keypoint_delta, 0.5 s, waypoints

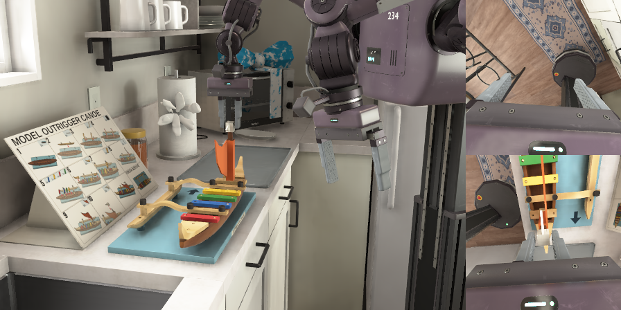R -7 258 1349, 0 100 0, -97 0 24, 28. L 206 254 833, 21 98 -5, -51 16 84, 110. Base. Camera 487, 0 25 97, 100 0 0

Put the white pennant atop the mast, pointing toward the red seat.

R504462496540501490462501509 L500500500 B500500500
